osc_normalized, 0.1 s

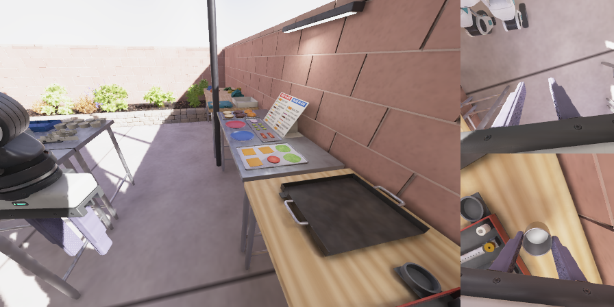R 221 -674 988, 0 0 -100, -42 -91 0, 55. L 331 270 1064, 0 0 -100, 0 100 0, 47. Base. Camera 160 -3 1378, 85 -3 -52, -3 -100 0

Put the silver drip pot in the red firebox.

[0.013, 0.021, 0.015, 0.000, 0.000, 0.021, 0.23, 0.000, 0.000, 0.000, 0.000, 0.000, 0.000, 0.27, 0.002, 0.000, 0.000]
